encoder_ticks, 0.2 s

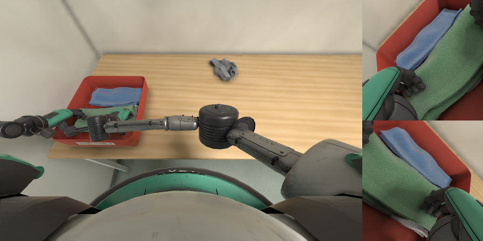R joints 56 -20 -94 71 15 -84 85, 351 267 853, 3 -1 -100, 98 18 3, 62, tips 15 8 124, 21 85 125, 4 86 125, -12 86 122, -27 87 109. L joints 35 104 -77 111 93 -5 -8, 349 470 854, 5 0 -100, -98 19 -5, 62, tips 15 -8 124, 21 -85 125, 4 -86 125, -13 -86 121, -28 -88 109. Torso joints 316. Base. Head 0 57. Camera 93 0 1354, 49 0 -87, 0 -100 0
2687,1820,980,2851,2224,1097,3016,62,15,8,124,21,85,125,4,86,125,-12,86,122,-27,87,109,2448,3236,1173,3305,3105,1995,1957,62,15,-8,124,21,-85,125,4,-86,125,-13,-86,121,-28,-88,109,316,0,0,2048,2048,2699

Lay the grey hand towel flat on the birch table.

2687,1820,980,2852,2224,1095,3016,62,15,7,124,21,85,125,4,86,125,-12,86,121,-27,88,109,2451,3240,1171,3309,3114,1994,1947,62,15,-8,124,21,-86,125,4,-86,126,-13,-86,121,-27,-88,109,316,0,0,2048,2048,2699
